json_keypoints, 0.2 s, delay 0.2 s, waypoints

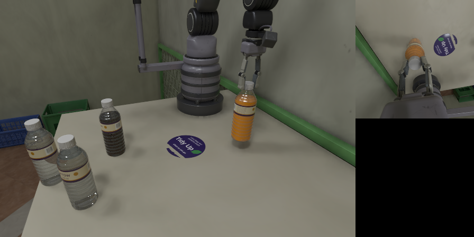R 333 -2 961, 1 0 -100, 0 -100 0, 29. Camera 796 -336 1142, -85 25 -47, 29 96 -2
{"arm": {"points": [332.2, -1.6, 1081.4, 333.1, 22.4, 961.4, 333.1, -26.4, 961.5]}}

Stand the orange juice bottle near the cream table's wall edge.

{"arm": {"points": [313.2, 49.0, 1081.4, 313.2, 59.0, 961.4, 313.2, 38.9, 961.4]}}
